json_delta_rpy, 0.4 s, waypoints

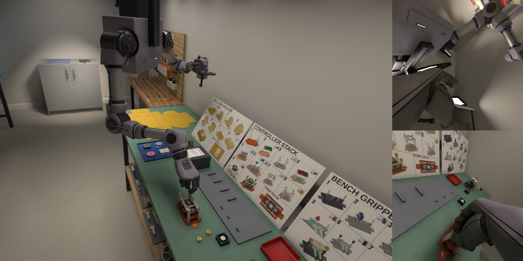R 475 -389 89, 0 1 -100, 84 -55 -1, 7, tips 15 37 124, 21 58 125, 5 58 125, -12 42 57, -27 39 52. L 358 107 477, 74 -64 18, 65 65 -39, 96, tips 15 12 123, 26 -105 124, 5 -106 125, -16 -106 122, -40 -102 103. Base. Camera 694 -1106 727, -26 86 -44, 95 32 7

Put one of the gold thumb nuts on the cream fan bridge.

{"right": {"position": {"x": 2.4, "y": -1.4, "z": 0.4}, "rotation": {"roll": -0.7, "pitch": 0.3, "yaw": -52.3}, "grip": 0.00, "thumb": {"thumb_x": 2.1, "thumb_y": 13.5, "thumb_z": -4.6}, "index": {"index_x": -1.0, "index_y": -7.2, "index_z": -2.3}, "middle": {"middle_x": 0.0, "middle_y": -5.1, "middle_z": -2.3}, "ring": {"ring_x": 0.1, "ring_y": 0.5, "ring_z": -0.4}, "little": {"little_x": 0.0, "little_y": 0.9, "little_z": -0.8}}, "left": {"position": {"x": 0.3, "y": -0.2, "z": 0.1}, "thumb": {"thumb_x": -0.1, "thumb_y": -0.1, "thumb_z": 0.0}, "index": {"index_x": 0.0, "index_y": 0.1, "index_z": 0.0}, "middle": {"middle_x": 0.0, "middle_y": 0.1, "middle_z": 0.0}}}
